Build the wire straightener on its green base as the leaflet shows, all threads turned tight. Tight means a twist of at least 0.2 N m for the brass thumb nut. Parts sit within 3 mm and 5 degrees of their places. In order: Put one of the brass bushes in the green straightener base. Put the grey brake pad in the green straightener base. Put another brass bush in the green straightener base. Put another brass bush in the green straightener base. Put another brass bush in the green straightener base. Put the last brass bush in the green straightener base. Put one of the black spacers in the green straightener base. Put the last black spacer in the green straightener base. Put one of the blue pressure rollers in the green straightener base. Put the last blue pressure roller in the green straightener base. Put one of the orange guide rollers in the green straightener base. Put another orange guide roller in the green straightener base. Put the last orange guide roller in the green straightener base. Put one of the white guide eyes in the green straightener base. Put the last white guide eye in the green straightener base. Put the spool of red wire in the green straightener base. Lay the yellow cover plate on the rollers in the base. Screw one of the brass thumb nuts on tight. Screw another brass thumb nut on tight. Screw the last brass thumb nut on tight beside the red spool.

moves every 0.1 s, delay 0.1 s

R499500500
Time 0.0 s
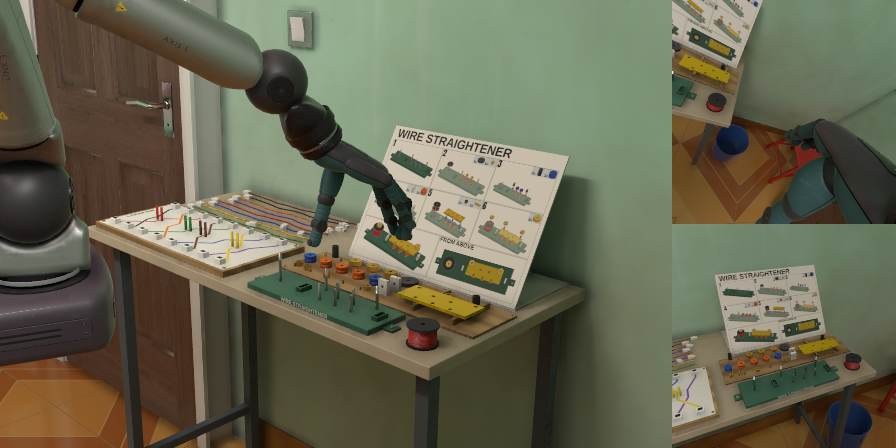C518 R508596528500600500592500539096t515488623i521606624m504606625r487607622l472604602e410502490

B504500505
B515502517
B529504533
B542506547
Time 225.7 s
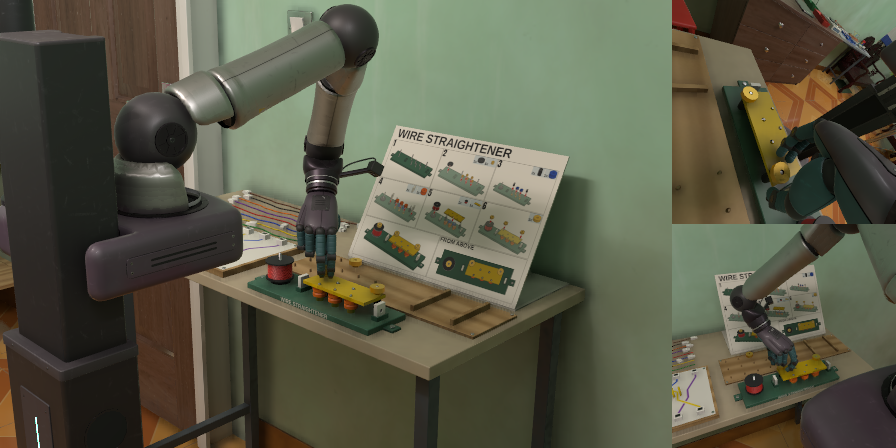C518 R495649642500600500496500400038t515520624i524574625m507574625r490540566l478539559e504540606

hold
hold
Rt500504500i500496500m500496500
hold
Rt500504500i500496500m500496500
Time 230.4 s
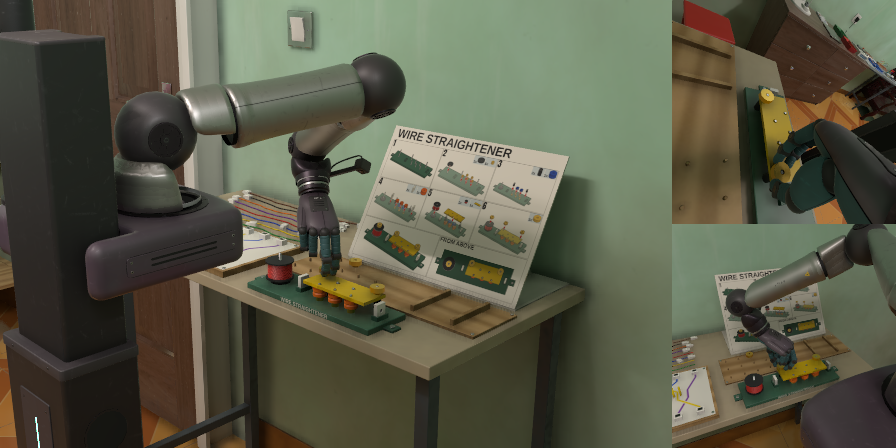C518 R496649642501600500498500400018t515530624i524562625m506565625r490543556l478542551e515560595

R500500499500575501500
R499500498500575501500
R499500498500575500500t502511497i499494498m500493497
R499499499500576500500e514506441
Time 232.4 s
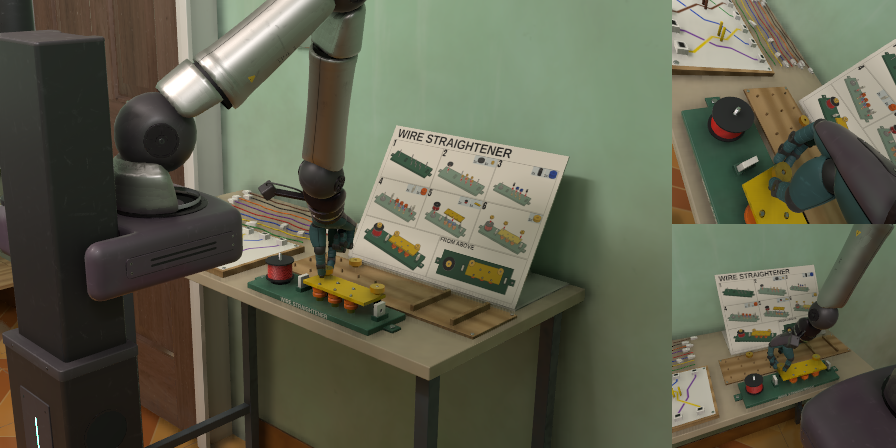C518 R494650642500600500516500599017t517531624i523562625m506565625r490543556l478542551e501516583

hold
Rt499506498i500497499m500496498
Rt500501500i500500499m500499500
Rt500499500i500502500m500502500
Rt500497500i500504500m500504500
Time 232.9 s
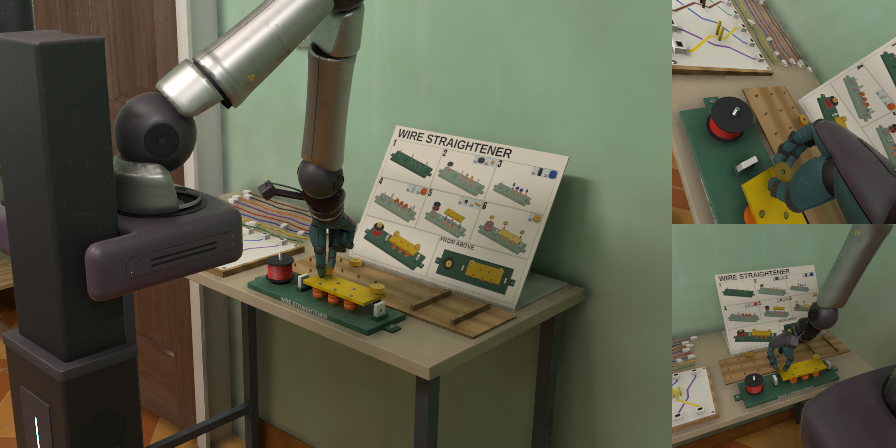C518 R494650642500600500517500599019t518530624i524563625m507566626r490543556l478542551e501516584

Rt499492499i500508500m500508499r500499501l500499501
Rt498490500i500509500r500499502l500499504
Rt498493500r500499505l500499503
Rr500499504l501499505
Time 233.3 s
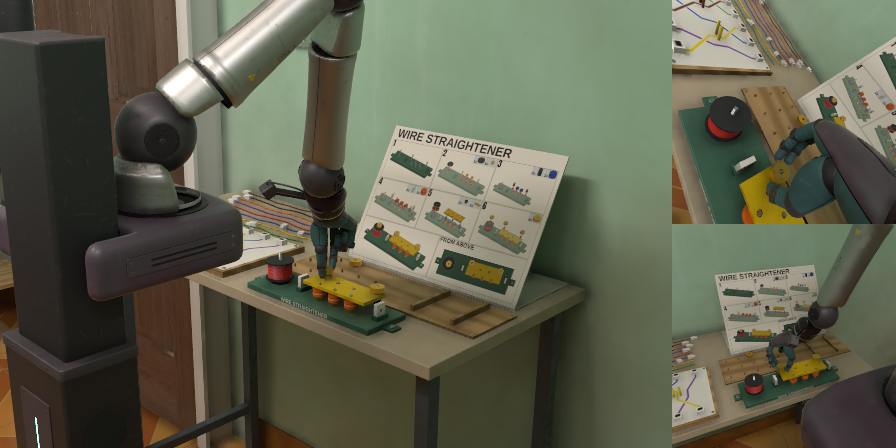C518 R495650642500600500516500599036t516521624i524572625m507573625r490542557l478541553e501516583

R498499499500493500500r500499507l501499504
R497500500500478501500r500499505l501499504
R498501499500462501500r500499504
R501500499500450500500e556580398
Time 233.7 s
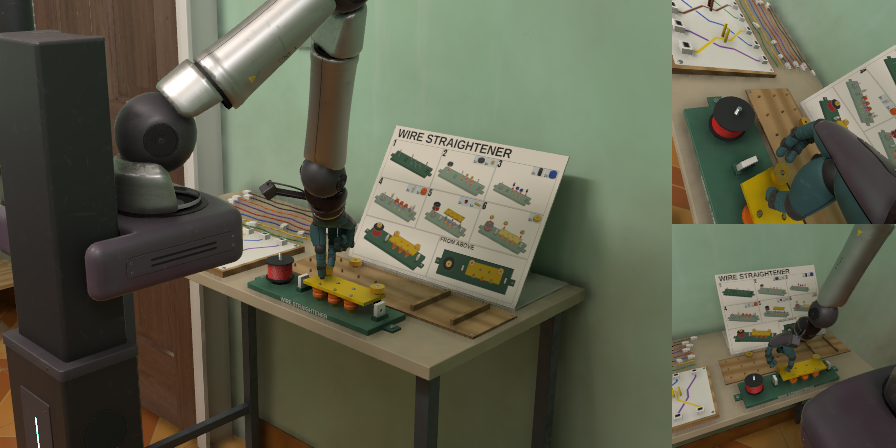C518 R493650642499600500504500600039t516520624i524574625m507574625r490540565l479539558e508521574

R506498498501444499500l500500501
R508496499502439499500
R507496499502433500500t498500500
R504496499502429500500
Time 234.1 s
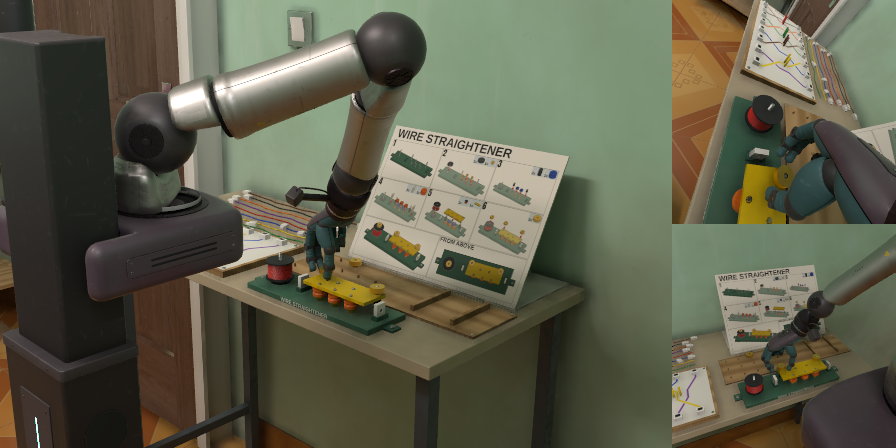C518 R494650642500600498445502584038t516520624i524574625m507574625r490540566l479539560e522551549

R501497499501426501500
R499498499500425502500
R498499500500424502500
R498499500500424501500
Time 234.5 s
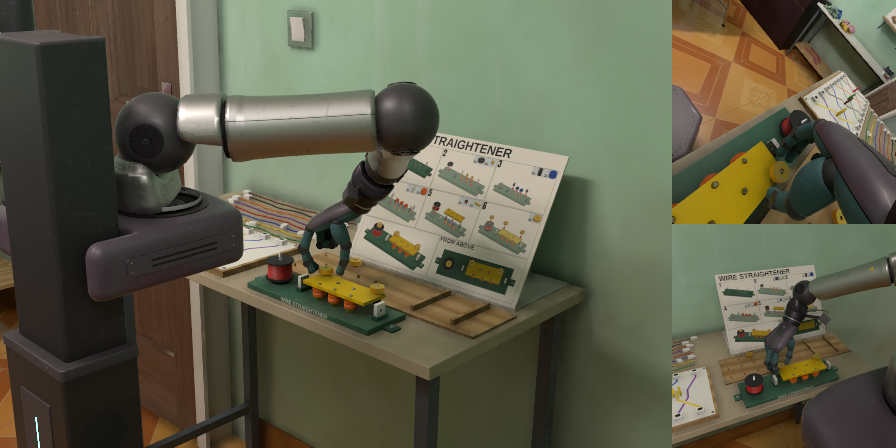C518 R495650642501600500402501519038t515520624i524574625m507574625r490540566l479539560e524565561

R498499500499424501500
R498498501499424500500
R498498501499424500500
R499498501499423500500
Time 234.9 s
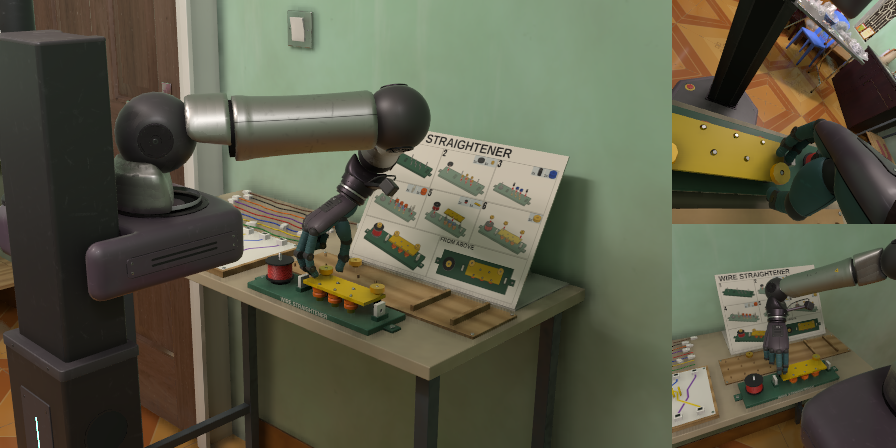C518 R495650642500600501420501441038t515520624i524574625m507574625r490540566l479539560e521565582

R499499500499423499500
R499499501499423499500e481475543
R499499500499424499500
R499498500499424499500
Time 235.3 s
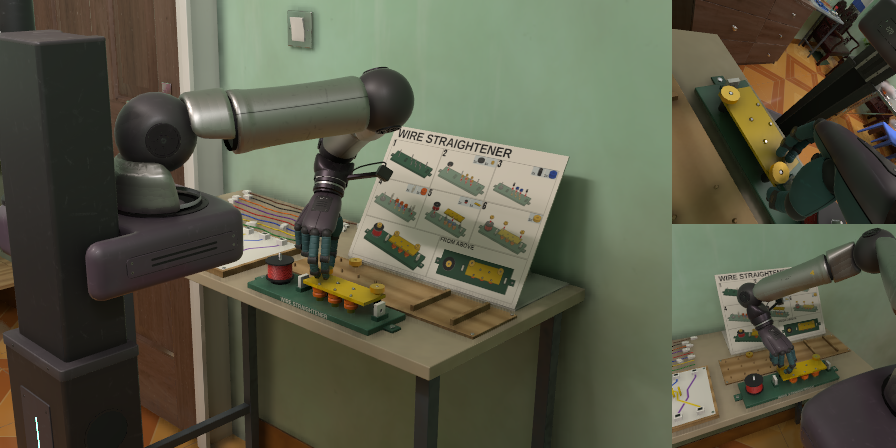C518 R495650642500600501490501400038t515520624i524574625m507574625r490540566l479539560e515559595

R499498500499424499500
R499498500499424499500
R499499499500424499500
R499499499500425500500
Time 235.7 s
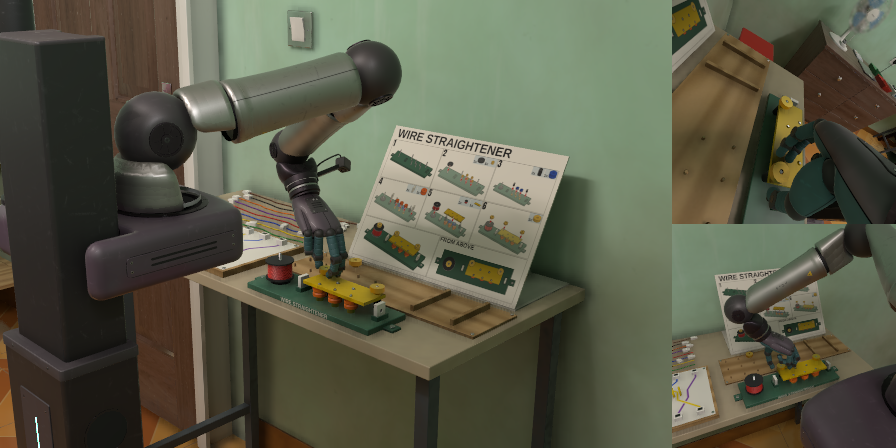C518 R495650642500600500575500433038t515520624i524574625m507574625r490540566l479539560e512549598

R499499499500425500500e501468477
R499499499499425500500
R499499499500424499500e504470460
R498499498500424499500
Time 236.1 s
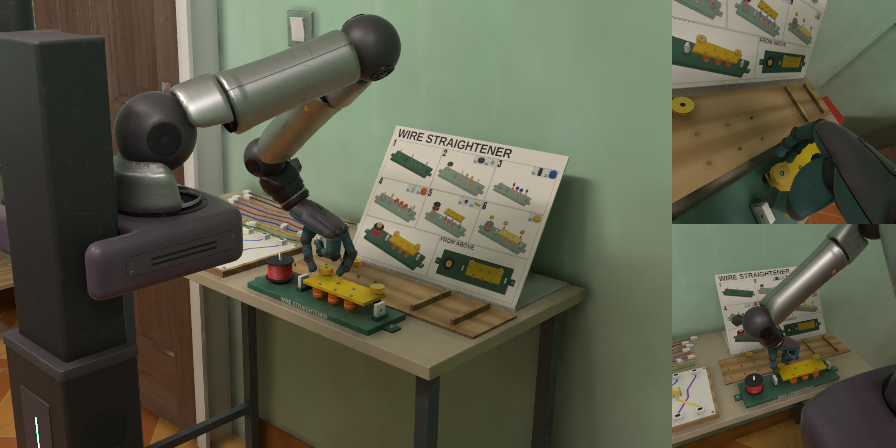C518 R495650643500600500600500499038t515520624i524574625m507574625r490540566l479539560e513539590

R498499498500424500500e504472445
R498498498500424500500
R499499498500424500500
R499499498501424500500
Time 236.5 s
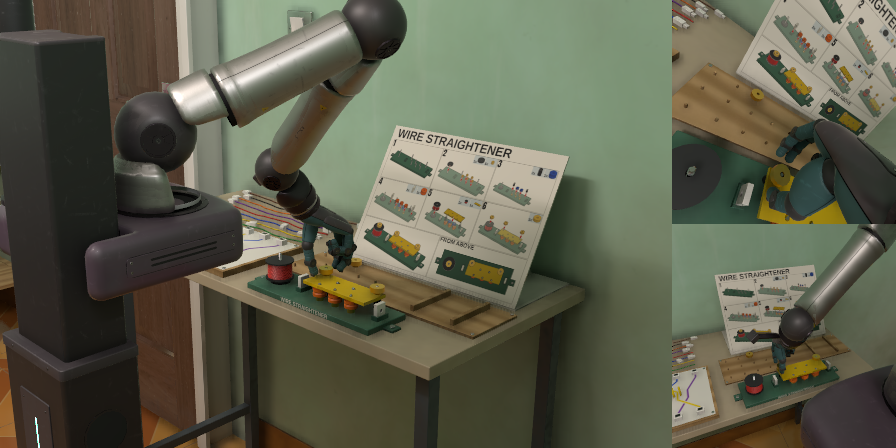C518 R495650643500600500568500573038t515520624i524574625m507574625r490540566l479539560e513530574

R500499497501425500500
R501499496500425500500
R502500495500425500500e505507485
R502500495500424500500e508516499
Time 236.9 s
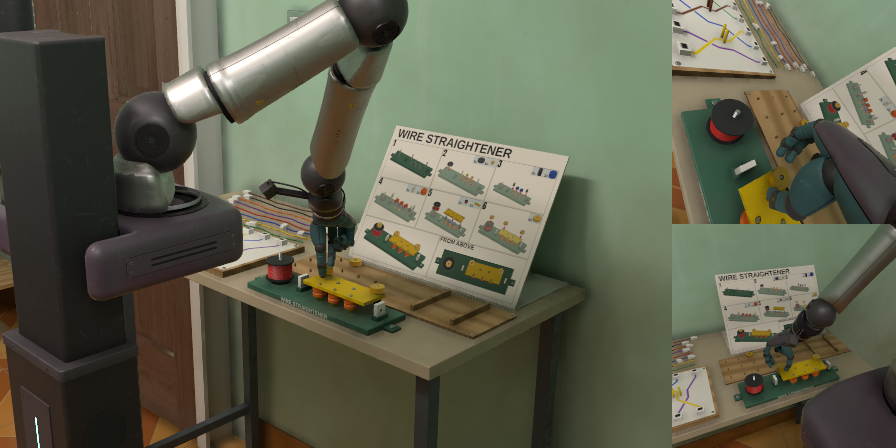C518 R494649643500600500492500600038t515520624i524574625m507574625r490540566l479539560e513528565

R503499497500425501500e510522511
R503499498500425501500
R503499499500425501500
R502499499499425501500
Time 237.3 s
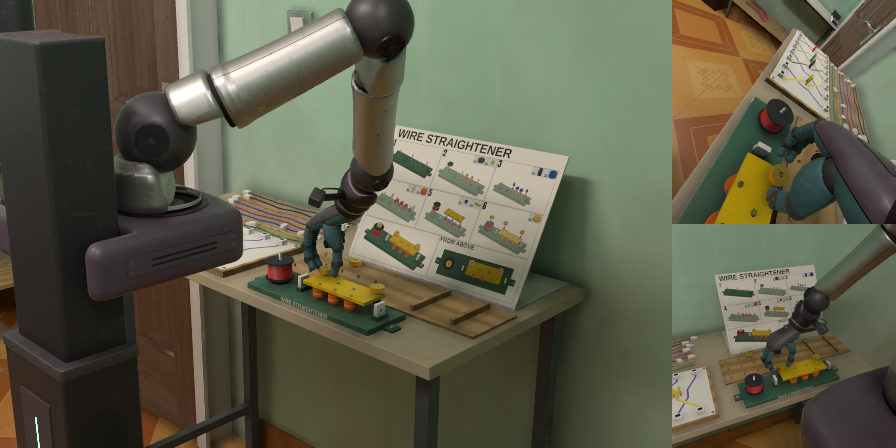C518 R494650642501600500421500561038t515520624i524574625m507574625r490540566l479539560e516535570

R502499500499425500500
R502498501499425500500
R501499501499425500500
R501499502499425500500
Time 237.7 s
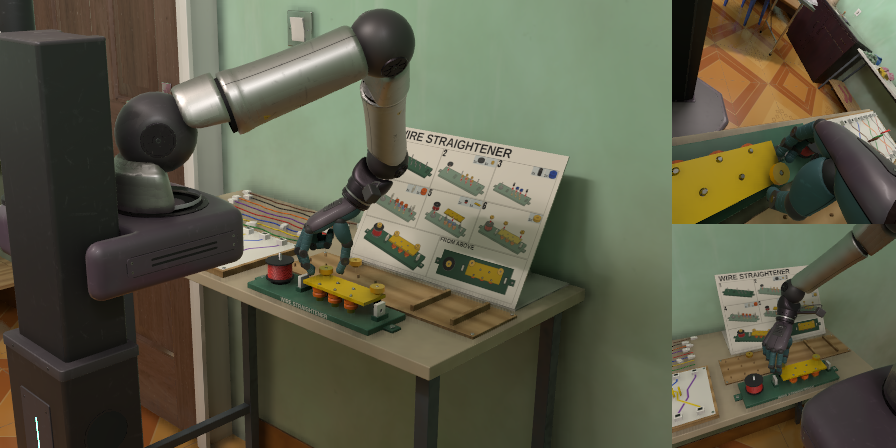C518 R495650642501600501402501482038t515520624i524574625m507574625r490540566l479539560e515542585

R500499502499425500500
R500498502499425500500
R500498502499425500500
R500498502499431500500
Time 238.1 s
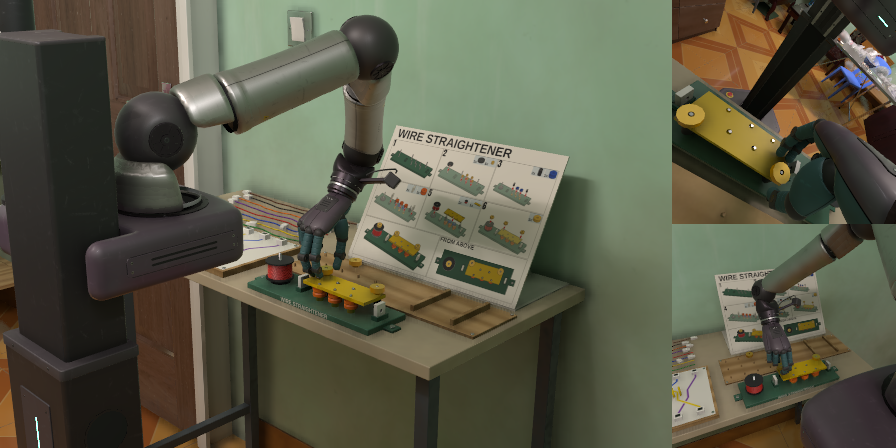C518 R495650642500600501446501416038t515520624i524574625m507574625r490540566l479539560e509542600

R500499502499452500500
hold
hold
hold
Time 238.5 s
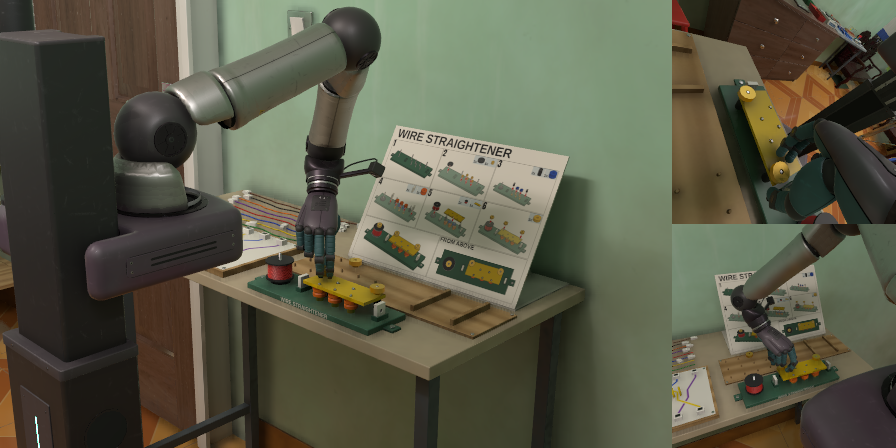C518 R495650642500600500495500400038t515520624i524574625m507574625r490540566l479539560e505541605

hold
hold
Rt500504500i500496500m500496500
hold
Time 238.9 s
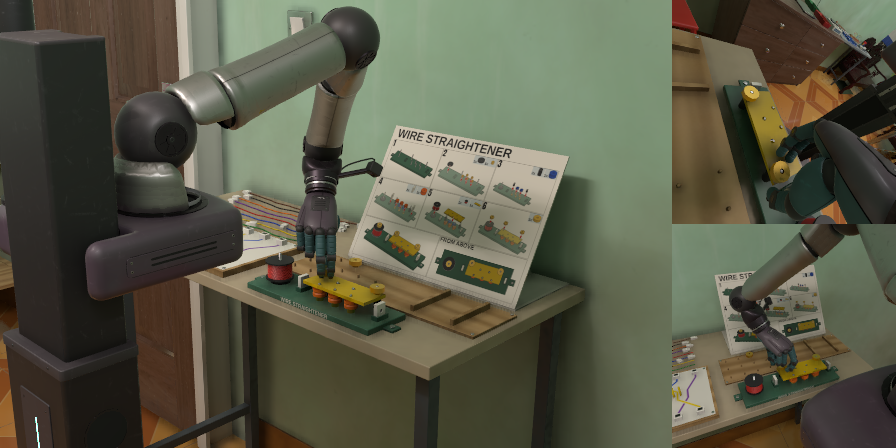C518 R495650643500600500496500400037t515521624i524573625m507573625r490540566l479539560e504541606

Ri500496500m500496500
Rt500503500i500496500m500496500
Rt500503500i500496500m500496500
Rt500503500i500496500m500496500
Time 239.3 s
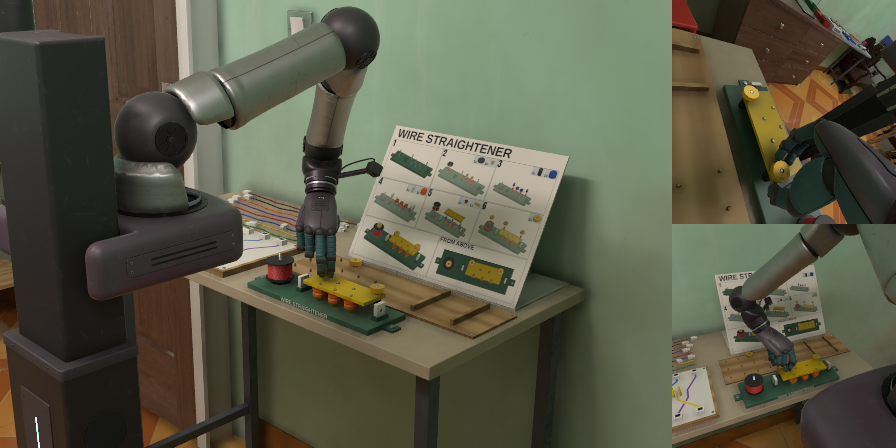C518 R495650643500600500496500400027t515525624i524567625m507567625r490540566l479539560e504541606

Rt500503500i500496500m500496500
Rt500503500i500496500m500499500
Rt500503500i500501500m500501500
Rt500504500
Rt501506499i499496499m499496499
Rt502516495i499490498m499490497r500501498l500500498
Rt503525491i498485496m499486495r500500497l501500497
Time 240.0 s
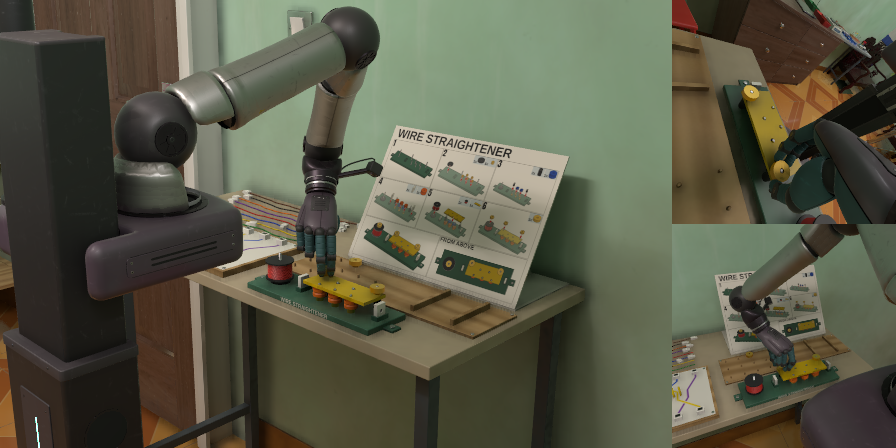C518 R495650643500600500496500400019t515530624i524564625m506565625r490540565l479539559e504541606

Rt502525490
R499499499500506500500t502526490i498486495m500486495r500500497l501501497
R499499499500526500500r500500497
R500499498500547500500t501525490l500500498e515509481
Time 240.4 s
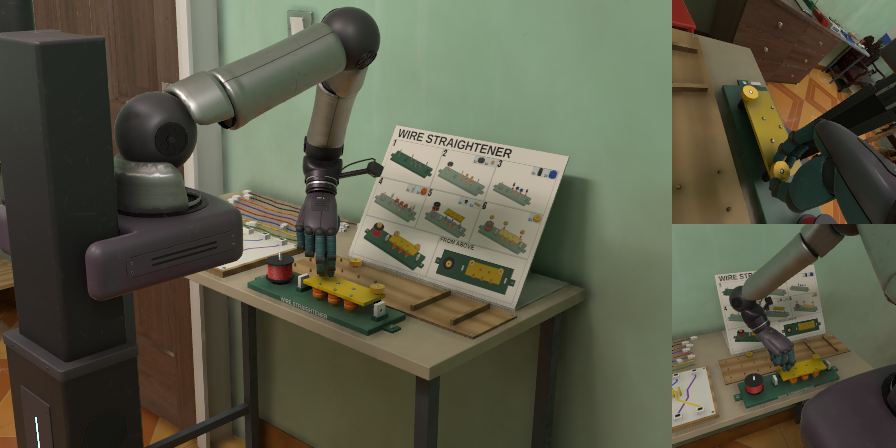C518 R495650643500600500482500402017t515531624i525562625m507564625r491540561l479540555e505541605

R500499498501562500500m499486494r500500497l500500498
R500499498501569500500
R500499498500572500500t503526490r499501497l500501498
R499499498500572500500
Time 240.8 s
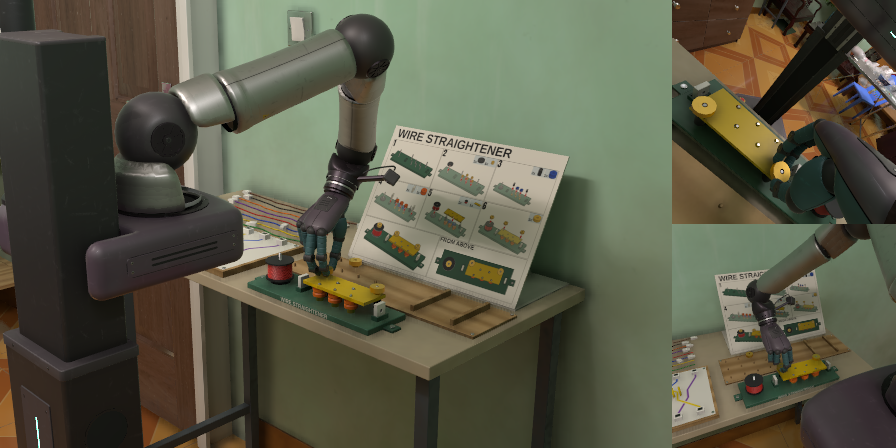C518 R495650642501600500426500432017t514531624i524562625m507564625r490540558l479540553e511543595

R499499499500573501500
R499499499500573501500i497488496r500501499l500501499
R499499499500573501500
R499499499500572500500
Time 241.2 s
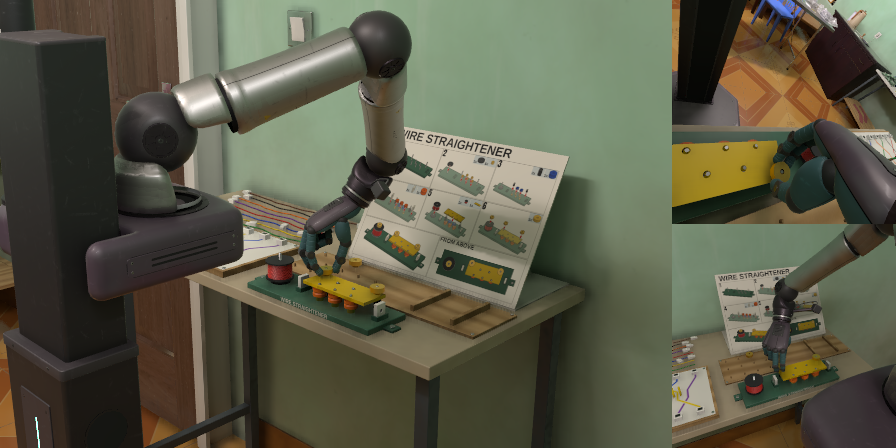C518 R495650642500600500400500506017t514531624i524562625m507564625r490541557l478541552e516539579

R499499499501572500500r500501499l500500499
R499499499501573500500
R499499499501573500500
R499499500500573500500
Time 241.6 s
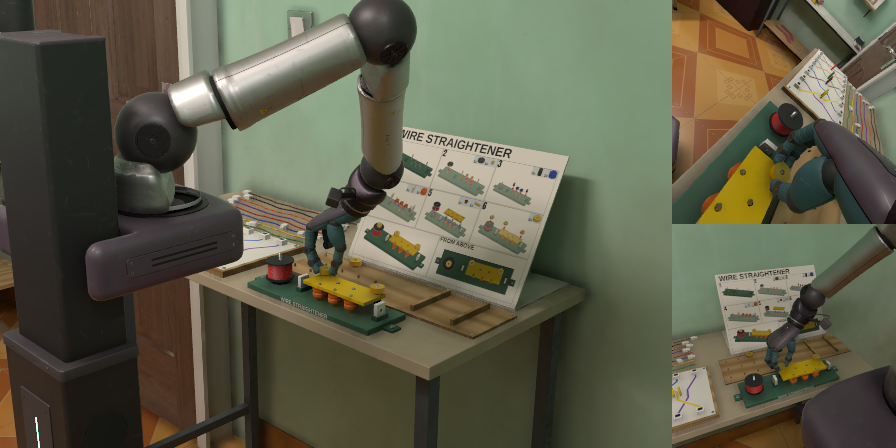C518 R495650642499600500442500582017t514530624i524561625m507564625r490542556l478541551e515532565

R499499500500572500500
R499499500500572499500
R499499500500572499500e497497515
R500499500500573499500
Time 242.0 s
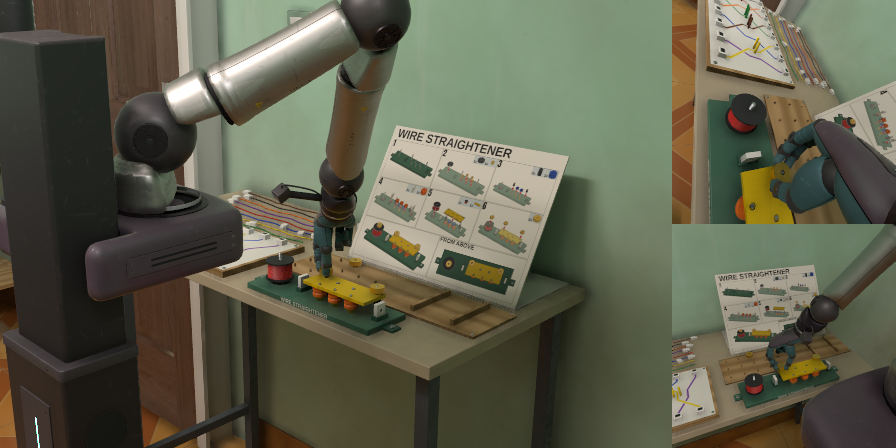C518 R494650642499600500508500600017t514530624i523561625m507564625r490542556l478541551e513528564

R500499499500573499500t505527489r500501500e502513538
R500499499499572499500e502519547
R499499499499572499500
R499499499499572499500e497527557
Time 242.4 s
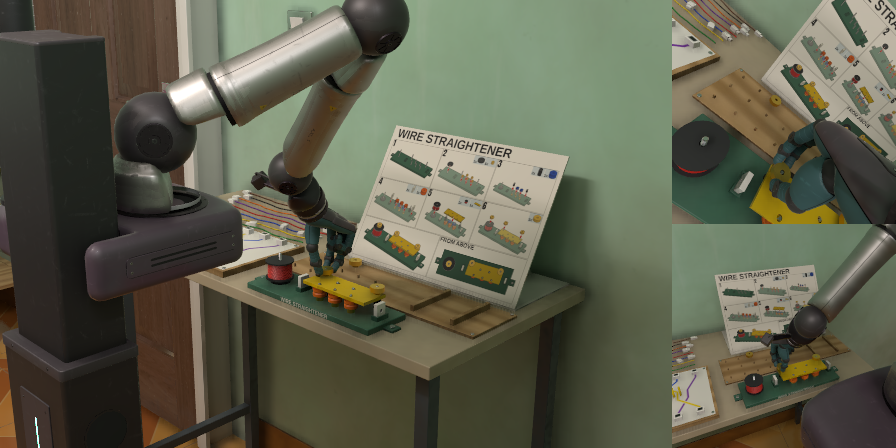C518 R495650642498600501577501564016t515531624i523561625m507564625r490543556l478541551e514532577

R499499500498572499500
R499499500498572499500e495532549
R499499500498572499500
R499499499499572499500e497534533
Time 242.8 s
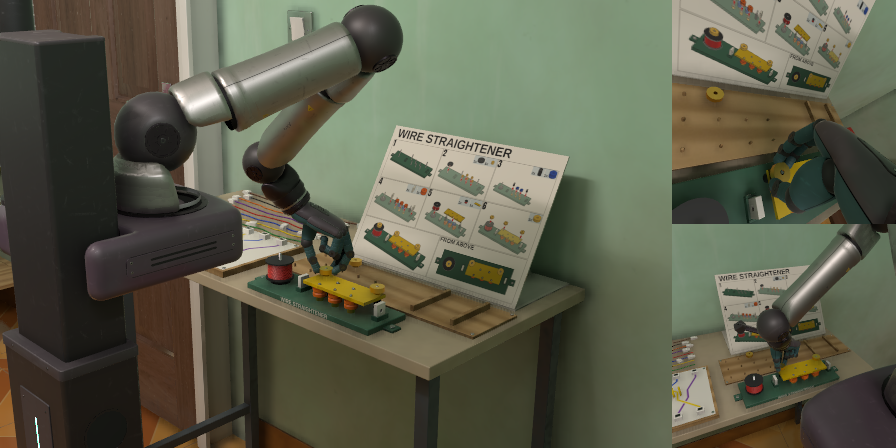C518 R495650643499600501599501490016t516531624i523561625m507564625r490543556l478541551e512542592

R499499499499572500500t502526489
R499499499499573500500
R499499499499573501500e503531509
R499499499500572500500
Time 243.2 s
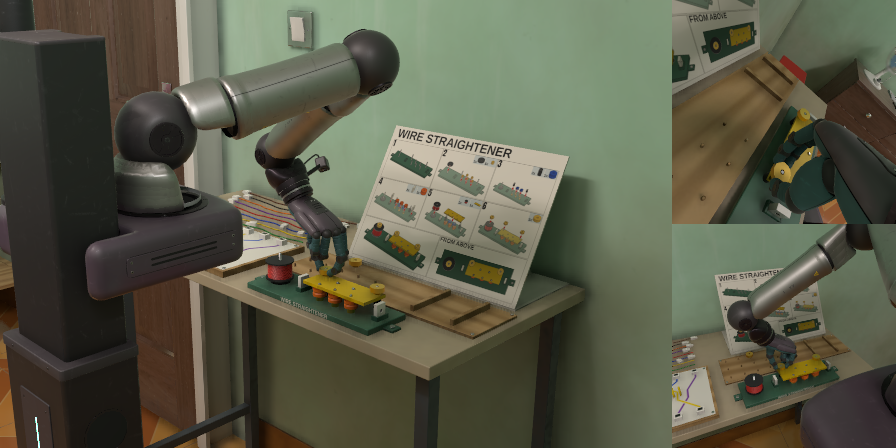C518 R495650643500600500562500421016t516531624i523561625m507564625r490543556l478541551e512551598

R499499499500572501500
R499499499500572500500
R499499499500572501500e513522478
R499499499500573501500
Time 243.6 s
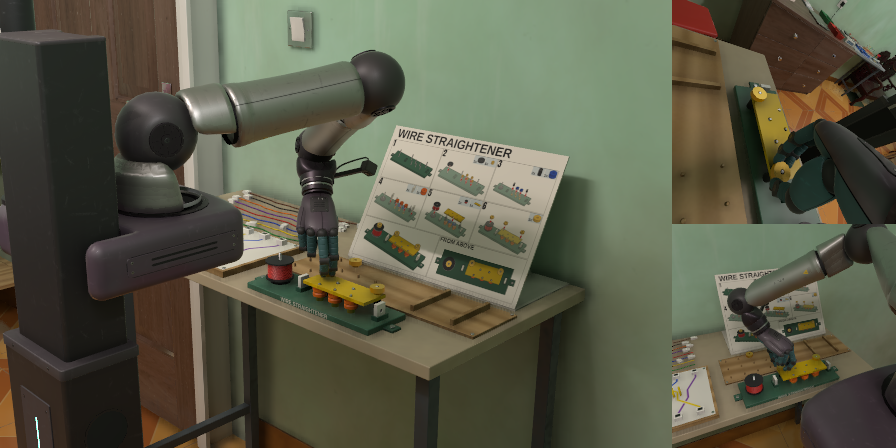C518 R495650642501600500487500401016t516531624i524562625m507564625r490543556l478541551e515558595

R499499499500573501500
R499499499500573500500t501525490
R499499499500572500500
R499499499501571500500
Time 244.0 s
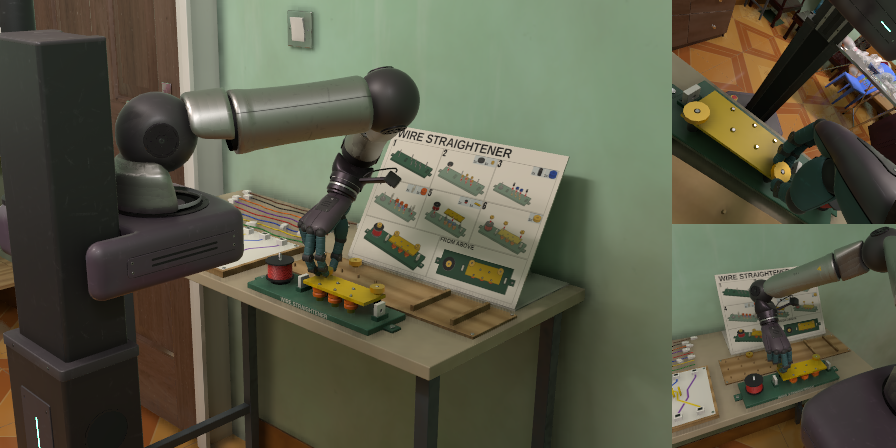C518 R496650642501600499420500440016t512531623i524561625m507565625r490543556l478541551e520562582

R498499500501565500500t506525490i498490496m498484493
R498499501501558500500e507499446
R498499501501550500500
R499499502501544500500t510525491
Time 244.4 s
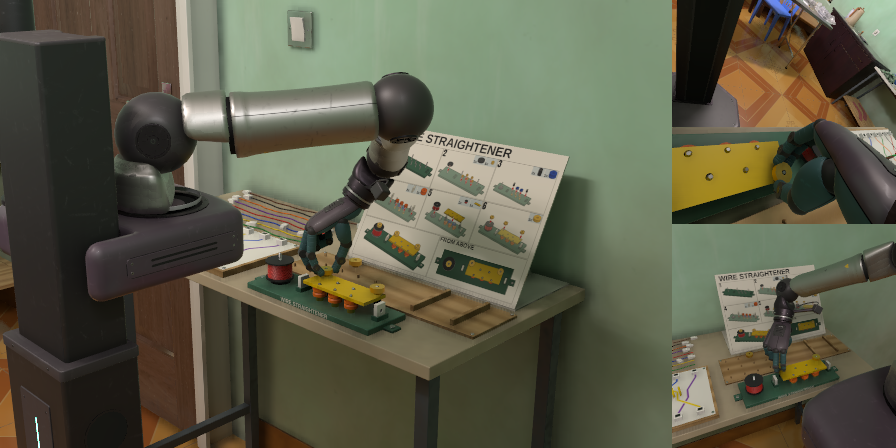C518 R495650641500600499400500501015t509532623i524560624m506565625r490543556l478541551e523562566

R499498501501539500500
R499498501501532500500t513525491
R499498501501522499500
Rt515525491
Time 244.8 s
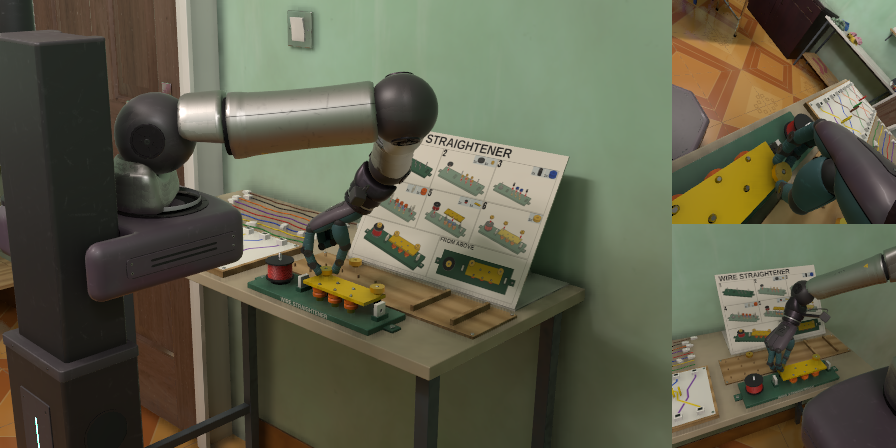C518 R495650641499600499407500537015t508532623i525560624m506565625r490543556l478541551e523559556

hold
Rt516526490i497490497
hold
Rt517526490m500483493
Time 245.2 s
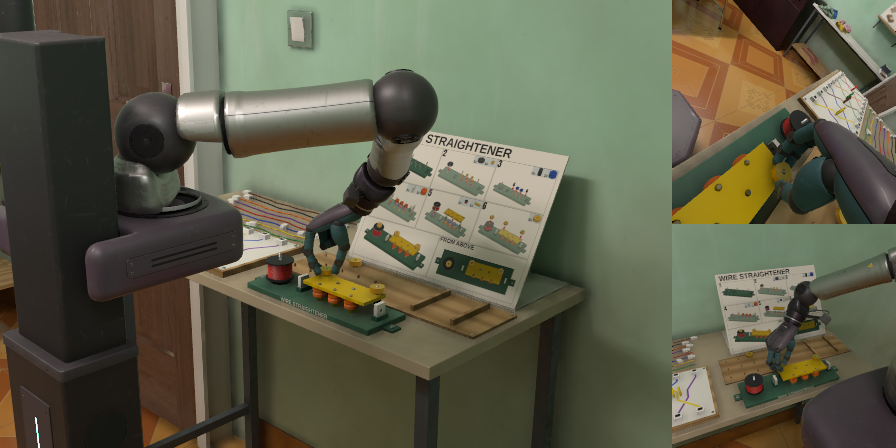C518 R495650641499600499409500541015t508532623i525560625m506565625r490543556l478541551e523559555

Rt512517495i498493498m500489496
Rt502504499i499498499m500497499
Rt499499500i500502500m499501500
Rt499497500i500504500m499503500
R500499502501500499500t501493500i500508500m500506500r500500501l500500501
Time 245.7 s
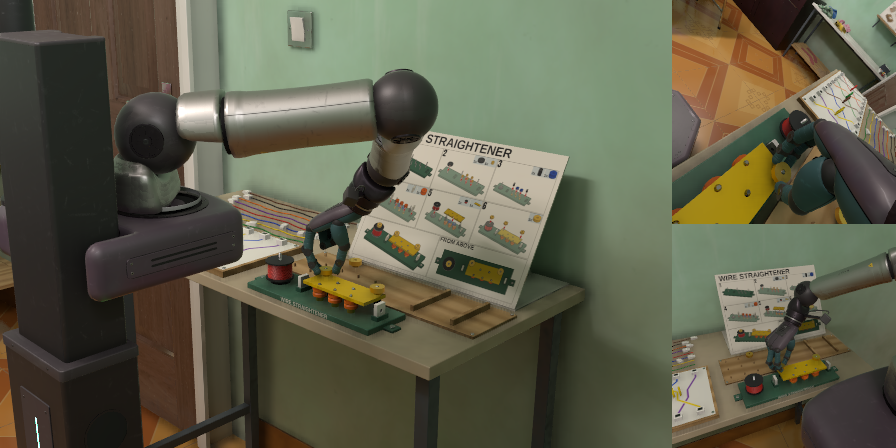C518 R495650642499600499409500541022t508529623i525564625m505568626r490543556l478541551e523559555

Rt505489501i500511500m501508500r500498504l500499504
R499500499t505492501i498510500m501505500r500499503l500499503
Rt505496501i498505501r500498506l501498505
Ri499501500l501500503
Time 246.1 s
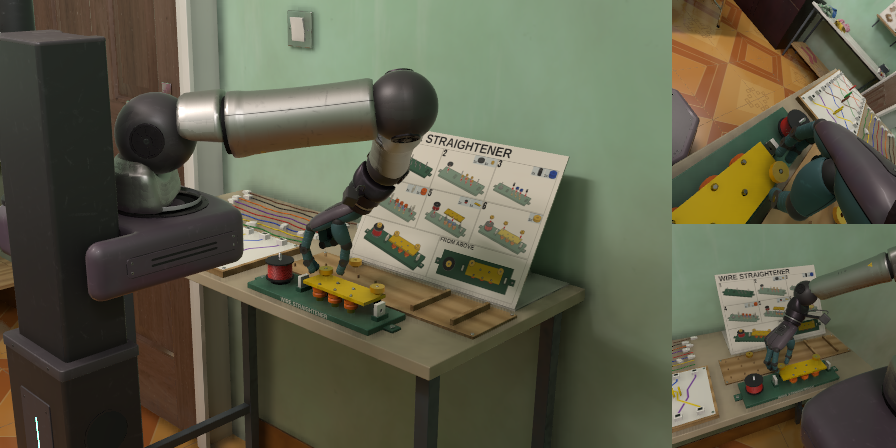C518 R495650642500600500409500541039t513520624i524574625m506574626r490541560l478540555e523558555

Rt502500500r500500504l500501503
R499500499500496500500r500500502l500500502
R499500499500483500500r500500502
R500500500500469500500
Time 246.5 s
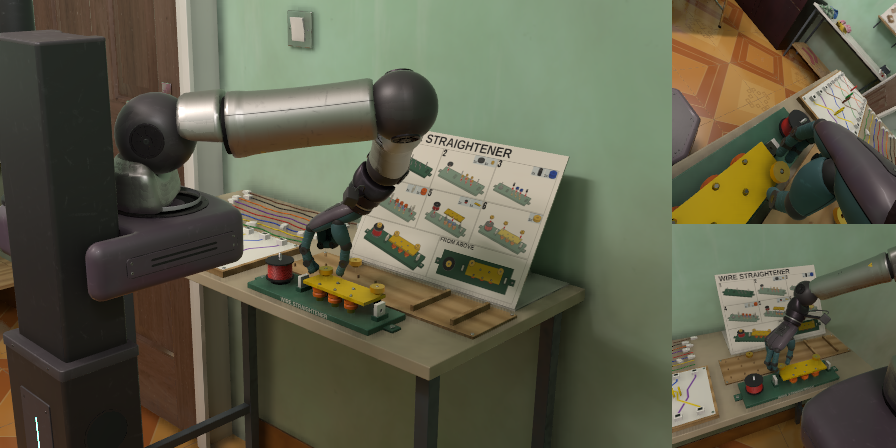C518 R495650642500600500407500537038t515520624i524574625m506574626r490541565l478540558e523559556

R500499500500459500500r500500502l501500501
R500499500500459500500
R499499500500470500500l500500501
Rl500499501
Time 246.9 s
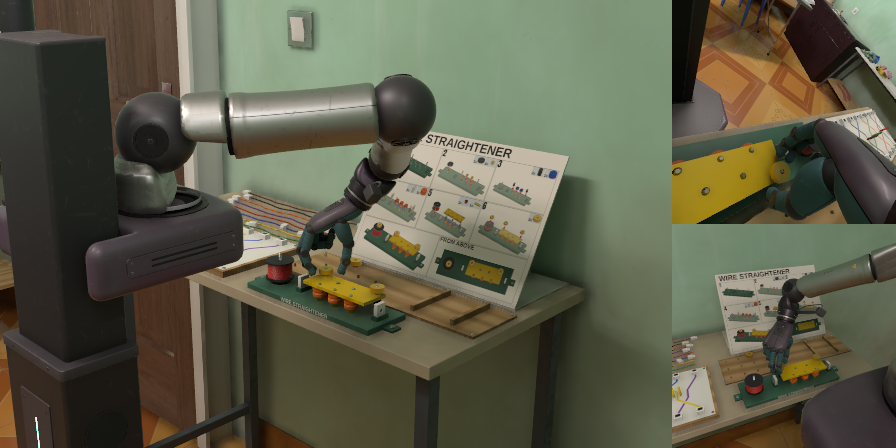C518 R495650642500600500400500496038t515520624i524574625m506574626r490540566l479540559e523562567

hold
hold
hold
hold
Rt500505500i500496500m500494499
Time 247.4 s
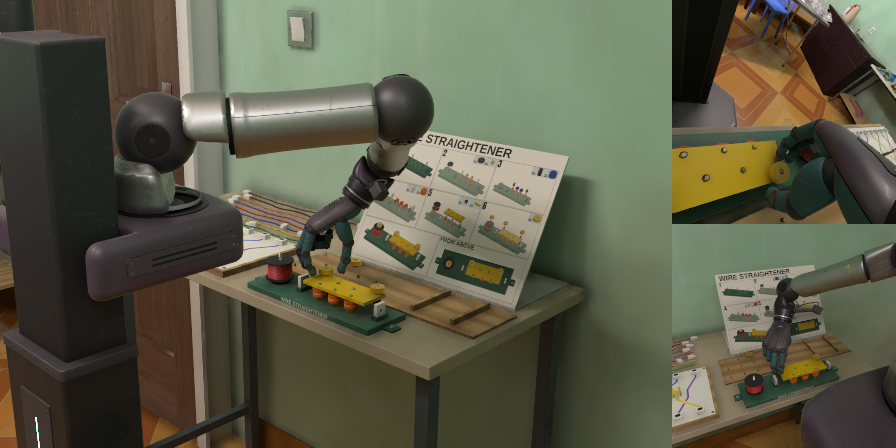C518 R495650642500600500400500490038t515520624i524574625m506574626r490540566l479539560e523562568

hold
Ri500496500m500494500
Rt500504500i500496500m500496500
Ri500496500m500495500
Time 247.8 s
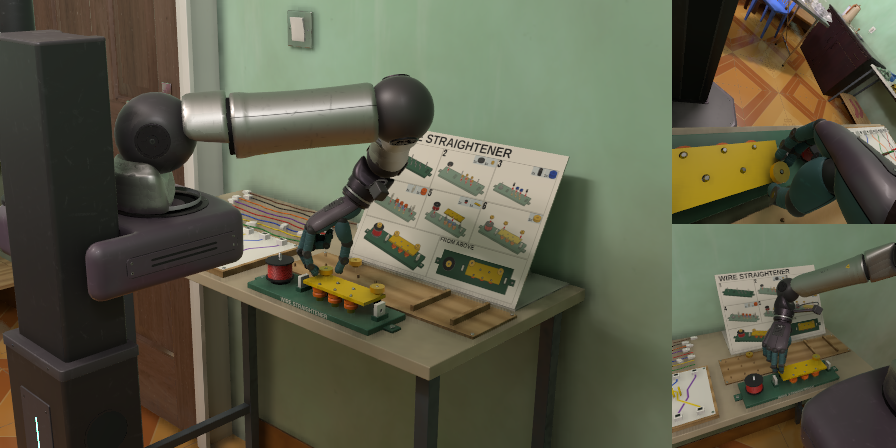C518 R495650642500600500400500490027t515525624i524569625m506567625r490540566l479539560e523562568

Rt500504500i500496500m500495500
Rt500504500i500496500m500500499
Rt500504500i500496500m500501499
Rt500499500i500495500m500501500
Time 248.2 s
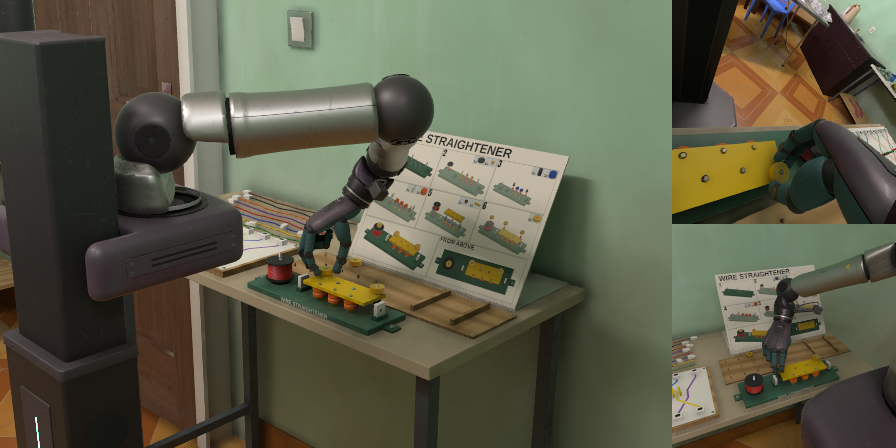C518 R495650642500600500400500490021t515529624i524564625m506566625r490540566l479539560e523562568

Rt500502500i499499500m500499500
Rt501513496i499495498m500493498r500500498l500501498
Rt502519494i498492497m500491497r500500497l501500497
R500499499500503500500l501500497
R499499499500514500500t502518494i498491497m499491496r500500497l501500497
R499499499500525500500m499490496r500500497
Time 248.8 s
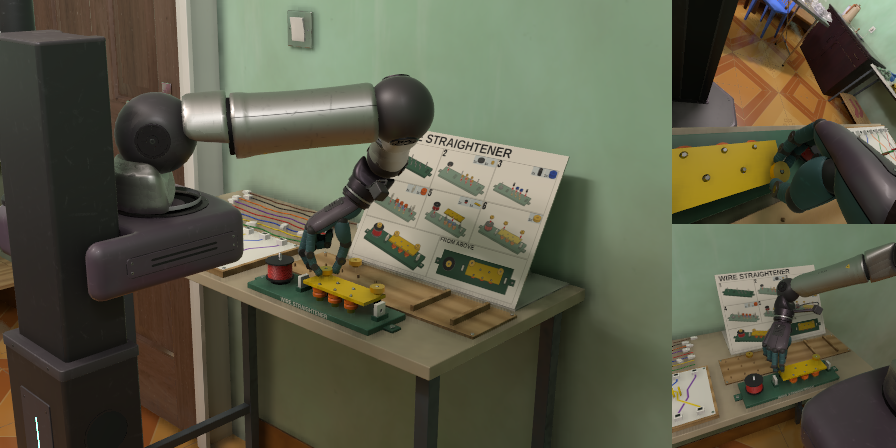C518 R495650642500600500400500492018t515531624i524563625m507565625r491540564l479539557e523562567

R499499499500533500500t502520493i499490497m499489496l500500498
R499499500500533500500t504523491i498489496m500488495r499500497l500500498
R499499500501524500500t506525491i498488496m500487495l500500498
Rt508525491r500501497l500501498
